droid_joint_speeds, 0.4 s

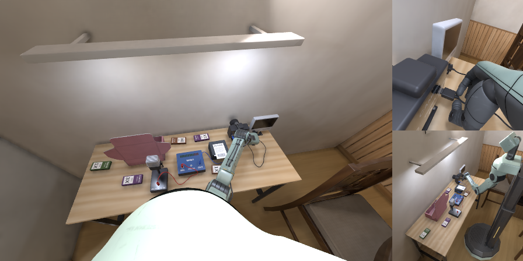R joints 40 25 76 -20 -64 63, 588 -484 57, 35 -3 -93, -5 -100 1, 3, tips 22 39 129, 24 70 131, 8 52 90, -13 48 80. Torso joints 676. Base. Camera 105 -15 852, 63 -12 -77, -19 -98 0

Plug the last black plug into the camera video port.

[0.00, 0.00, 0.00, 0.00, 0.00, 0.00, 1.00, 0.000, 0.006, -0.002, 0.000, -0.015, -0.004, 0.000, 0.000, 0.000, 0.000, 0.000, 0.000, 0.000, 0.000, 0.000, 0.000]
